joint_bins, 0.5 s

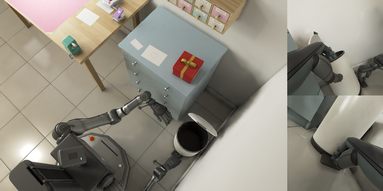R joints -12 23 109 -6 -30 30, 553 -446 29, 53 -10 -84, 83 -16 54, 0, tips 16 59 144, 25 65 150, 5 63 149, -15 61 145, -33 64 130. L joints 56 -10 67 73 -82 -48, 650 -207 359, -18 -64 -74, -5 76 -65, 66, tips 18 -14 148, 25 -97 149, 4 -98 149, -15 -98 145, -33 -101 130. Torso joints 19. Camera 291 -437 2035, 24 27 -93, 66 -75 -5

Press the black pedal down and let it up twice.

129 137 148 134 107 131 0 128 132 126 128 126 127 128 127 127 128 128 128 128 128 128 128 128 128 128 128 128 149 128 128 128 128 128 128 128 128 128 128 128 128 128 128 128 128
